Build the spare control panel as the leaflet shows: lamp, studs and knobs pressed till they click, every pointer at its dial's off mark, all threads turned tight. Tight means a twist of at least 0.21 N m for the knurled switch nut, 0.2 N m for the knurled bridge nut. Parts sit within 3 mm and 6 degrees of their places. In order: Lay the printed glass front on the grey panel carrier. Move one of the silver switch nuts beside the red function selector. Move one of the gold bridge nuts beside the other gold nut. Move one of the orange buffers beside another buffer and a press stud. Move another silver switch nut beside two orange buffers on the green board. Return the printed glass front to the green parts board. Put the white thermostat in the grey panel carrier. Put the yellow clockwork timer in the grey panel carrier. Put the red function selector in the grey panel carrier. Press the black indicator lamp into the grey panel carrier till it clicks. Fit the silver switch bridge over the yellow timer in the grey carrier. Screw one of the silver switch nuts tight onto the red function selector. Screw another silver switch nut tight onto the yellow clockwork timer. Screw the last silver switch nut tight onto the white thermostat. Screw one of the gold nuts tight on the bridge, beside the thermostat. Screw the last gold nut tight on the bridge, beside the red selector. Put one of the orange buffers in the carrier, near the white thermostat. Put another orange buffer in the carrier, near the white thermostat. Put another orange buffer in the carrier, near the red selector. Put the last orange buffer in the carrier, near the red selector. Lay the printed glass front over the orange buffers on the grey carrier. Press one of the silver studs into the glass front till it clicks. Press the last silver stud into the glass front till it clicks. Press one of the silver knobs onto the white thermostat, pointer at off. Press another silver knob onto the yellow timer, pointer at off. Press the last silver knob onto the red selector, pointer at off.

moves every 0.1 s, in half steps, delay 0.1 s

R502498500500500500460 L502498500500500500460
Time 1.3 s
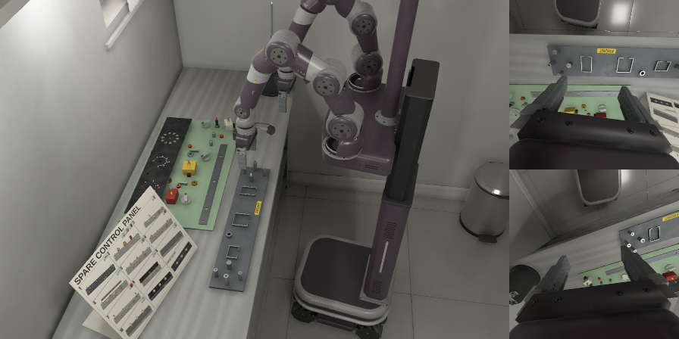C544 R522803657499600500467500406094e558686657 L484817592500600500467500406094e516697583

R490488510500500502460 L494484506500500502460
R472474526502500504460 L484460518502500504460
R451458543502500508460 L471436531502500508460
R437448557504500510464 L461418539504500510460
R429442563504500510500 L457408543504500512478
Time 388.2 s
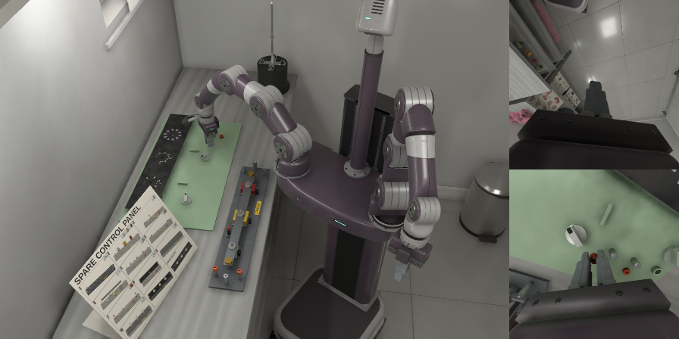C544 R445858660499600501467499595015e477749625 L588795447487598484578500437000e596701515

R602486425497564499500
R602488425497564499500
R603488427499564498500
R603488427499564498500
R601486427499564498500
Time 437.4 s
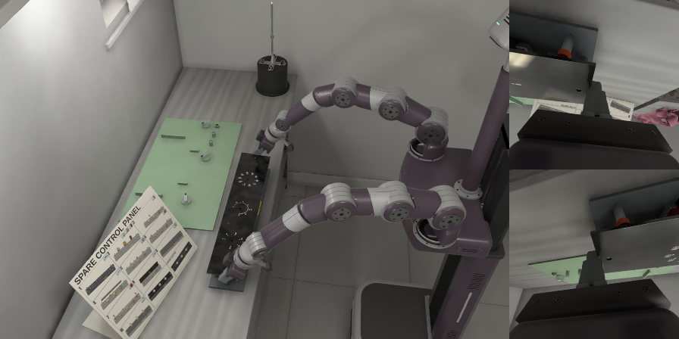C544 R489853638449585514478504402000e571760614 L463855487448585506483496401000e551765490

R499504482 L505504519
R498504484 L505506519
R498504484 L505506519
R499502482 L507506519
R501502482 L507504517
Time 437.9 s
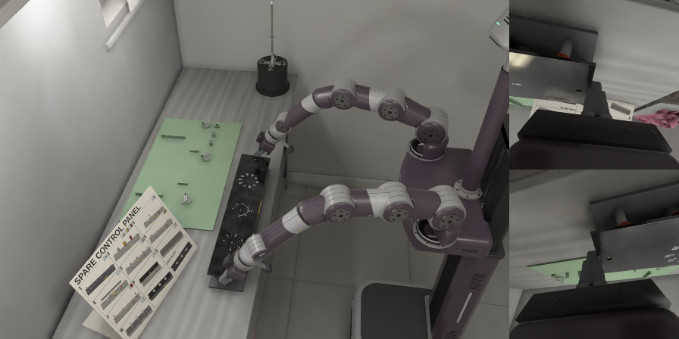C544 R489855638449585514478504402000e571762614 L463857488448585505483496401000e550767490

R501504482 L507504517
R501504482 L507506519
R501504482 L507506519
R501506482 L507508519
R501508482 L507510519
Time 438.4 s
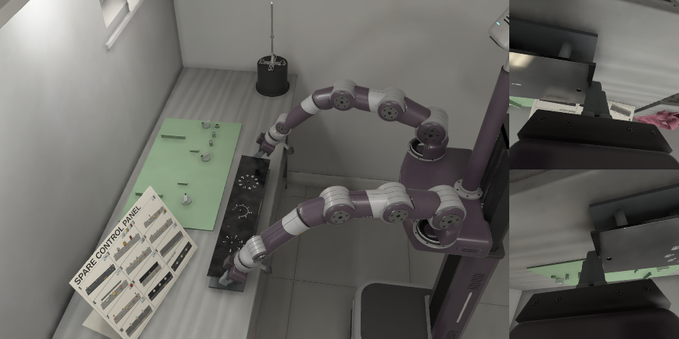C544 R489856638449585514478504402000e571763614 L463859487448585505483496401000e550768490

R502498500500500500500 L502498500500500500500
hold
hold
L504494503
hold
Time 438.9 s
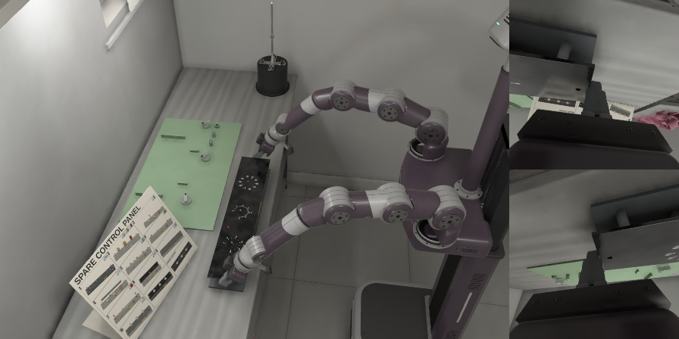C544 R489857639449585515478504402000e571764614 L463859487448585505484496401000e550768490

hold
R504496501 L502494498
R503496505 L503494494
R505496509 L501494492
R505498509 L501498492
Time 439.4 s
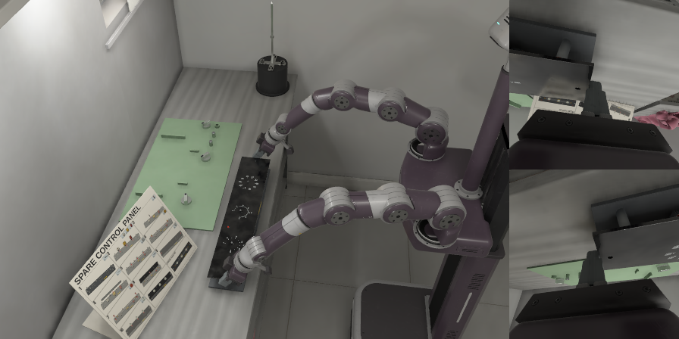C544 R489856639449585515478504402000e571764615 L463859486447585505483496401000e550768490

hold
L503498496
hold
hold
R504474501 L504474501
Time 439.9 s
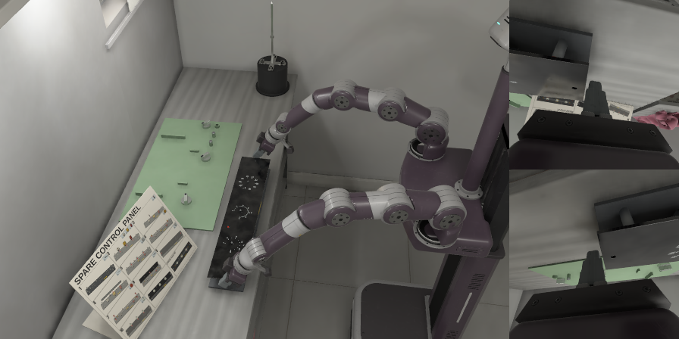C544 R489856640449585515478504402000e571764615 L463859485448585505483496401000e550769489

R508450501 L508450499
R533432499498500498500 L535434495500500498500
R565432496497500493500 L568430492499500494500
R596430495497498491500 L597430489500500490500
R616434494496498489500 L616432485500500488500
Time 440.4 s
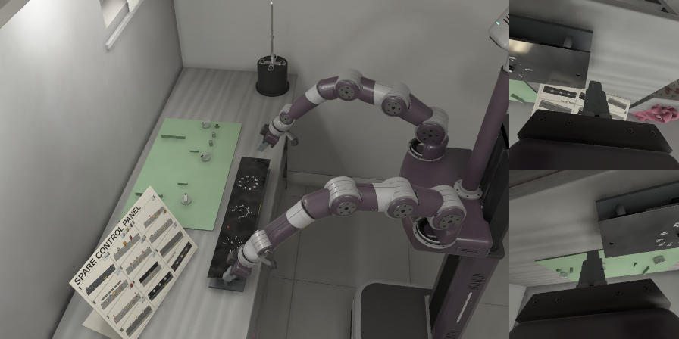C544 R498843639451586514478503402000e579745615 L471845484449586505483496401000e557748489

R624438495496498487500 L624436485500500486500
R624438495496498485500 L624436483500500486500
R624438495496498485500 L624438483500500486500
R624438495496498487500 L624438483498500486500
R625440493496498487500 L626438483498500486500
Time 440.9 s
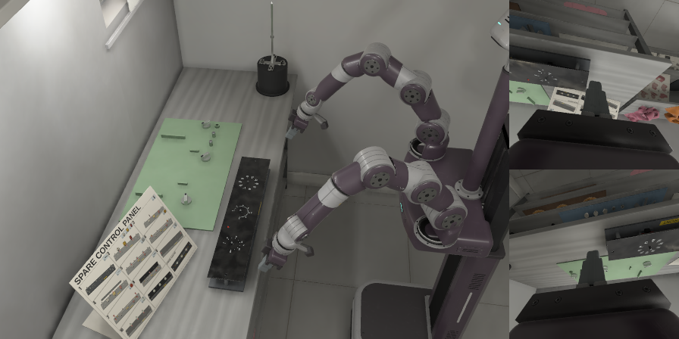C544 R529827638459591511480503402000e599722612 L502828480458591505484498401000e577723487

R624440495494498485500 L626438483498500484500
R624438495494498485500 L626438483500500484500
R624438495496498485500 L624438483500500486500
R624438495496498485500 L624436485498500486500
R624438495496498485500 L624436483498500484500
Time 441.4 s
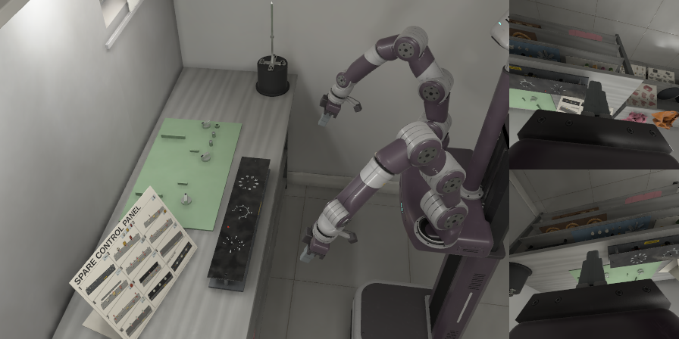C544 R561811637468595507482501402000e624708604 L534811476467594504483499401000e604707490

R622438495496498485500 L622436482498500484500
R618440494496500485500 L620438484498500486500
R602450496496500487500 L601448487500500488500
R575462497498498490500e540484464 L576462490500500488500e542498517
R541478498 L541480494e530498515
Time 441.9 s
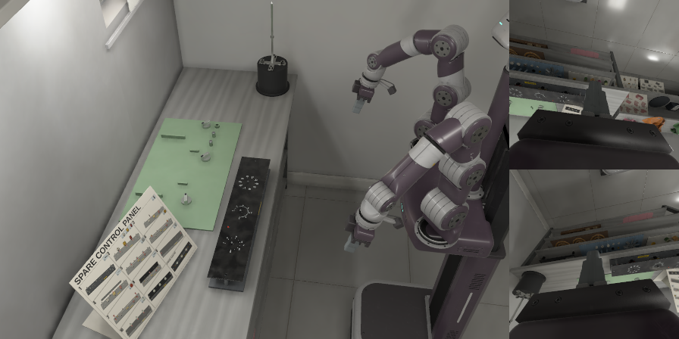C544 R590796635477597503483500401000e644703591 L562796473476597504484500401000e628702498

Le511500506
L500500500
hold
hold
hold
